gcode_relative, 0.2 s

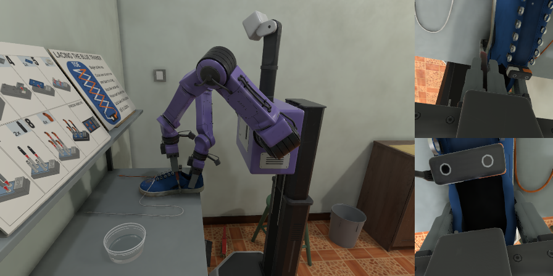R 350 -45 44, 29 2 -96, 7 -100 0, 72. L 418 27 149, -9 -10 -99, 13 -99 9, 9. Base. Camera 321 885 567, -4 -95 -31, -100 4 2

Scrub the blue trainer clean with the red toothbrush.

T1 G91 G1 X0.0 Y0.0 Z0.0 A0.0 B0.0 C0.0 S62.8
T2 G91 G1 X7.0 Y1.5 Z1.4 A1.9 B-1.1 C10.8 S0.0
